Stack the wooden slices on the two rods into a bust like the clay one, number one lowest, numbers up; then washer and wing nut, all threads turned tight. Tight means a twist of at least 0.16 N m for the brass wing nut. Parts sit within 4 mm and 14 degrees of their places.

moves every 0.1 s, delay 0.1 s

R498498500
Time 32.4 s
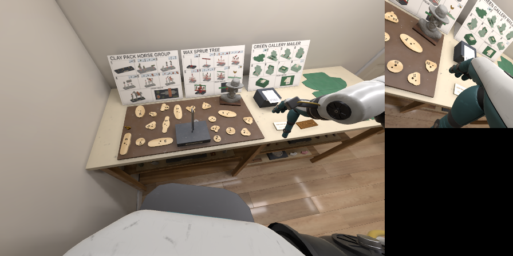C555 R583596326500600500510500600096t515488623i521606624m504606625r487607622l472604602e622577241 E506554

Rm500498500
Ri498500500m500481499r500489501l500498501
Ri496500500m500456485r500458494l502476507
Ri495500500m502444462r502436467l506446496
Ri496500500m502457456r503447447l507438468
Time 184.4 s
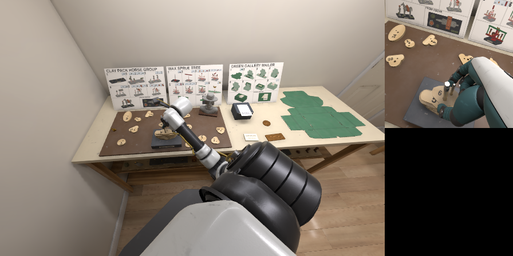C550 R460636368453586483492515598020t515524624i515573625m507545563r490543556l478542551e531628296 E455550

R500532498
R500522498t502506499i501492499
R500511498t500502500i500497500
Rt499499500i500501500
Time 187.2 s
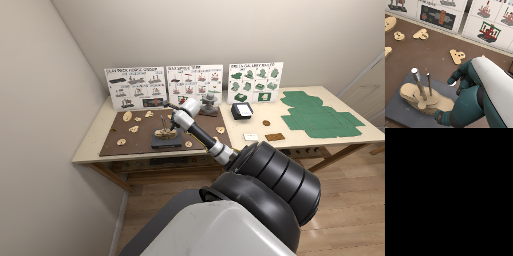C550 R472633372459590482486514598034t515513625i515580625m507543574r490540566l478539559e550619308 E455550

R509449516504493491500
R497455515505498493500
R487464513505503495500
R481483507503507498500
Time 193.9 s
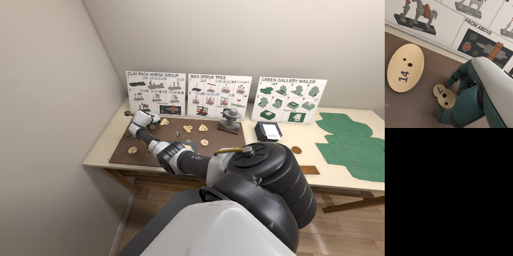C550 R431666393484599505527500596030t515516625i515578625m506543574r490540566l479539560e483608305 E455550

R500500499
R500500499
hold
Rt500506500i500495500
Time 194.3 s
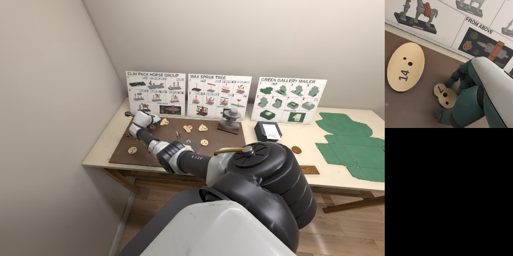C550 R431667394483598505527500596030t515515624i515578625m506543574r490540566l479539560e482608305 E455550

hold
hold
Ri500496500
Rt501505500i500496500
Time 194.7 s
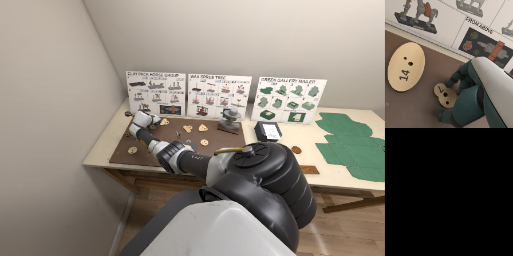C550 R431667394483598505527500596025t515518624i515573625m506543574r490540566l479539560e482608305 E455550

Ri500496500
Rt501505500i500496500
Rt501506500i500496500
Rt500506500i500496500
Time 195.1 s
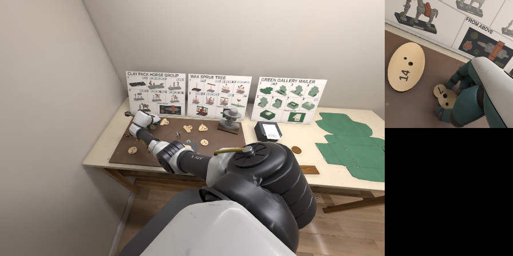C550 R430667394483598505526500596023t515519625i515569625m506543574r490540566l479539560e482608305 E455550

Rt500507500i500495500
Rt500504499i500499500
Rt501509498i501495498m500500499r500500499l500500499
Rt501513497i501491497m500500497r500500497l501500497
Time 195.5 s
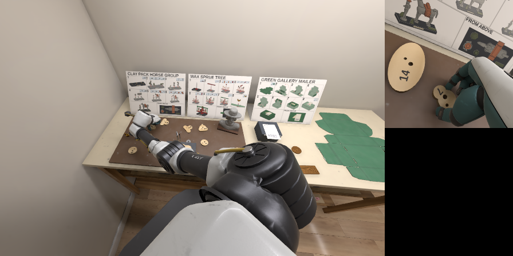C550 R430667394483598505527500596021t515519625i515567625m506543574r490540566l479539560e482608305 E455550

Rt501515497i501489497
R501496499m500500497r500500497
R501488499m500500497r500500497l501500497
R499480497500496500500t501512498m500500497
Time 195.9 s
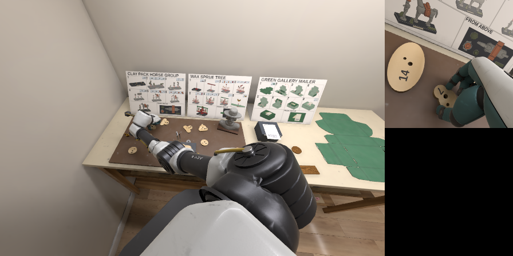C550 R431665394483599505527500596018t515522624i515567625m507544570r490540563l479539557e483608305 E455550

R496476493500490500500m500500497r500500497
R496478489500485500500m500500497r500500497l500500498
R497483487500483500500
R499487486500481500500m500500497r500501497l500501498
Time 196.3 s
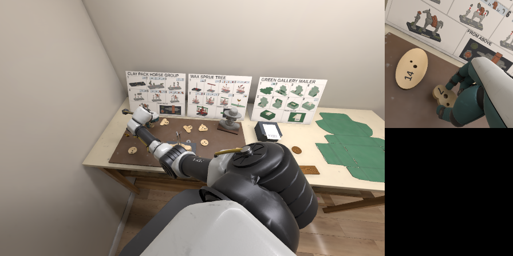C550 R430658391483598502512500599018t515522624i515567625m507544567r490540560l479539554e485611302 E455550

R502487485500480500500
R506485484500480500500
R509483483500481500500m500501498r499501499l500501499
R513479481500480500500
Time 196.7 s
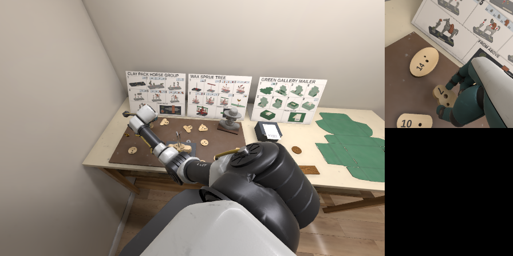C550 R431652384483599497482500598019t515522624i515567625m507544564r490541557l479540552e492618298 E455550

R517475479500480500500
R521472478500480500500r500501499l500501499
R524470478499480500500
R526468478499480500500
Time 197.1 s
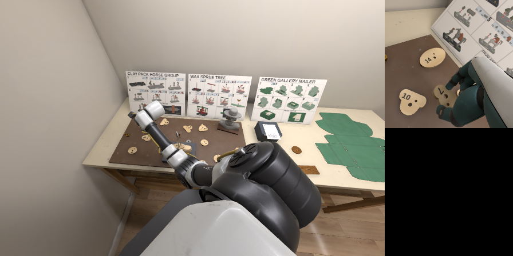C550 R439642376484599493456499590019t515522624i515567625m507545563r490542556l478541551e501623296 E455550

R527467478499480500500
R528467479499480500500
R527467480499480500500
R526469480499481500500
